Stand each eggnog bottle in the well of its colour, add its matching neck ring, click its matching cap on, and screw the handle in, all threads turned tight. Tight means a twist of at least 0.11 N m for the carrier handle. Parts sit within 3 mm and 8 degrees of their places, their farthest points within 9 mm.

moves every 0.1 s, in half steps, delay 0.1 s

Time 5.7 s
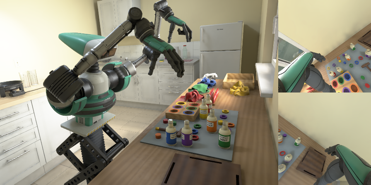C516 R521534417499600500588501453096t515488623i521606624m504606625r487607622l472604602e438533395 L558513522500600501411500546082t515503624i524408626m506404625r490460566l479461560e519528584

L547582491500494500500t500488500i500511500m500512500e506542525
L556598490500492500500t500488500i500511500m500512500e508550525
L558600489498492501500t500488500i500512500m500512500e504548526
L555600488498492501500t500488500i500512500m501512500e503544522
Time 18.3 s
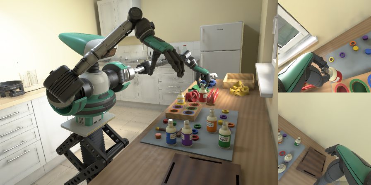C516 R521534417499600500588501453096t515488623i521606624m504606625r487607622l472604602e438533395 L591584546501600500405501531014t515469624i524439626m506441626r490460559l479461553e507557610

L453522543
L475518521
Lr499499499l500499499
hold
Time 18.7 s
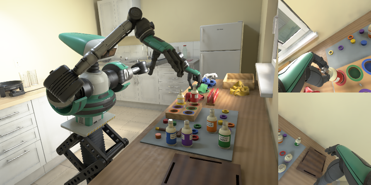C516 R521534417499600500588501453096t515488623i521606624m504606625r487607622l472604602e438533395 L585587552501600500405501531014t515469624i524439626m506441626r490459557l479460552e500558616

hold
Lr500499499l500499499
L498504501
L496514499501500497500
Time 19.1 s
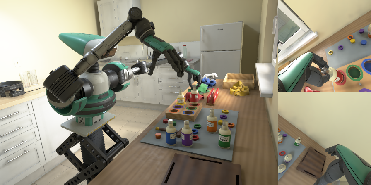C516 R521534418499600500588501453096t515488623i521606624m504606625r487607622l472604602e438533395 L585587552500600500405500531014t515469624i524439626m506441626r490458556l478458551e500558615

L496522499501500496500
L496522501
L498524501
L500528500
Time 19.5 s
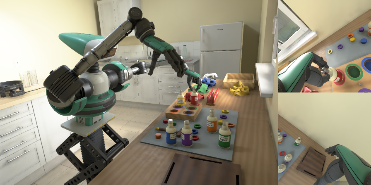C516 R521534418499600500588501453096t515488623i521606624m504606625r487607622l472604602e438533395 L584593552502600500405502531014t515469624i524439626m506441626r490458556l478458551e498558617

L500528500
L500524500
L498516501
hold
